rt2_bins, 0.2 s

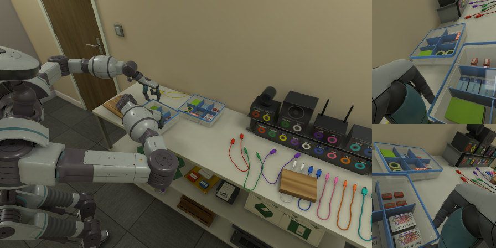R 626 97 73, 7 12 -99, 92 -39 2, 21, tips 23 28 153, 23 86 154, 9 54 93. L 713 377 73, -4 -14 -99, -93 36 -2, 22, tips 18 -29 153, 22 -86 154, 9 -55 82. Base. Camera 376 -893 943, 31 69 -65, 89 -45 -5

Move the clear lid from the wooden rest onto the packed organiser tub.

0 127 128 127 128 128 128 242 127 129 128 128 128 128 128 128 128 128 127 127 128 127 127 242 128 127 128 128 129 128 128 128 127 128 128 128
